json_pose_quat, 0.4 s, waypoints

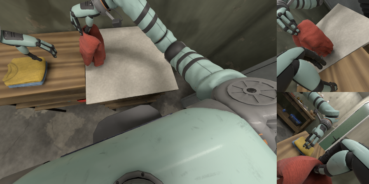R 523 55 186, 8 42 -91, 16 89 42, 0, tips 13 30 106, 18 42 106, 3 43 105. L 505 235 127, -1 0 -100, -9 100 0, 44, tips 13 -11 105, 18 -68 106, 4 -68 105. Base. Head -20 63. Camera 138 -21 475, 26 -16 -95, -34 -94 6
{"right": {"position": [0.523, 0.055, 0.186], "rotation": [0.019, 0.087, 0.972, 0.216], "gripper": 0.000, "thumb": [0.013, 0.030, 0.106], "index": [0.018, 0.042, 0.106], "middle": [0.003, 0.043, 0.105]}, "left": {"position": [0.505, 0.235, 0.127], "rotation": [0.003, 0.044, -0.999, 0.001], "gripper": 0.044, "thumb": [0.013, -0.011, 0.105], "index": [0.018, -0.068, 0.106], "middle": [0.004, -0.068, 0.105]}, "base": [0.000, 0.000, 0.000], "head": [-0.353, 1.099]}

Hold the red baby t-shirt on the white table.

{"right": {"position": [0.525, 0.062, 0.213], "rotation": [0.017, 0.080, 0.973, 0.217], "thumb": [0.016, 0.060, 0.092], "index": [0.016, 0.023, 0.096], "middle": [0.004, 0.034, 0.100]}, "left": {"thumb": [0.013, -0.010, 0.105], "middle": [0.004, -0.069, 0.105]}}
